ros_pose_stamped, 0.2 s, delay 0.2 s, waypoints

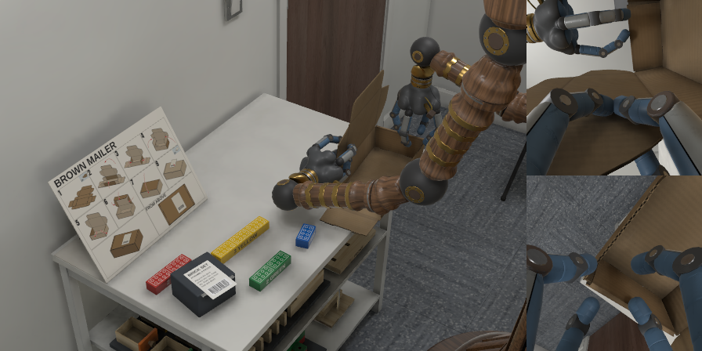R 575 -171 97, 0 0 -100, 98 20 0, 58, tips 0 -39 179, 38 0 179, 0 38 179, -39 0 179. L 629 67 132, 17 -98 -4, -60 -7 -80, 6, tips 0 10 177, 12 0 175, -1 -15 176, -14 -1 176. Base. Camera -609 1475 1445, 60 -53 -60, -67 -75 -1
right_pose: {position: {x: 0.5748, y: -0.1714, z: 0.0972}, orientation: {x: 0.634, y: 0.773, z: 0.000, w: 0.001}}
right_gripper: {position: 0.0576}
right_thumb: {thumb_x: 0.0000, thumb_y: -0.0391, thumb_z: 0.1787}
right_index: {index_x: 0.0384, index_y: 0.0000, index_z: 0.1787}
right_middle: {middle_x: -0.0003, middle_y: 0.0381, middle_z: 0.1786}
right_ring: {ring_x: -0.0388, ring_y: -0.0001, ring_z: 0.1789}
left_pose: {position: {x: 0.6290, y: 0.0670, z: 0.1317}, orientation: {x: 0.287, y: -0.661, z: 0.674, w: 0.165}}
left_gripper: {position: 0.0060}
left_thumb: {thumb_x: 0.0000, thumb_y: 0.0101, thumb_z: 0.1772}
left_index: {index_x: 0.0118, index_y: -0.0005, index_z: 0.1748}
left_middle: {middle_x: -0.0010, middle_y: -0.0155, middle_z: 0.1763}
left_ring: {ring_x: -0.0135, ring_y: -0.0009, ring_z: 0.1764}
base: {forward: 0.0000, left: 0.0000, turn_left: 0.000}

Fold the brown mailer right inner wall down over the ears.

right_pose: {position: {x: 0.5837, y: -0.1734, z: 0.1078}, orientation: {x: 0.634, y: 0.773, z: -0.001, w: 0.000}}
right_gripper: {position: 0.0480}
right_thumb: {thumb_x: 0.0000, thumb_y: -0.0331, thumb_z: 0.1771}
right_index: {index_x: 0.0312, index_y: 0.0000, index_z: 0.1767}
right_middle: {middle_x: -0.0003, middle_y: 0.0310, middle_z: 0.1766}
right_ring: {ring_x: -0.0312, ring_y: 0.0000, ring_z: 0.1768}
left_pose: {position: {x: 0.6293, y: 0.0666, z: 0.1301}, orientation: {x: 0.293, y: -0.658, z: 0.673, w: 0.168}}
left_gripper: {position: 0.0000}
left_thumb: {thumb_x: 0.0000, thumb_y: 0.0016, thumb_z: 0.1719}
left_index: {index_x: 0.0066, index_y: -0.0004, index_z: 0.1707}
left_middle: {middle_x: 0.0050, middle_y: -0.0108, middle_z: 0.1739}
left_ring: {ring_x: -0.0094, ring_y: 0.0069, ring_z: 0.1743}
base: {forward: 0.0000, left: 0.0001, turn_left: 0.000}
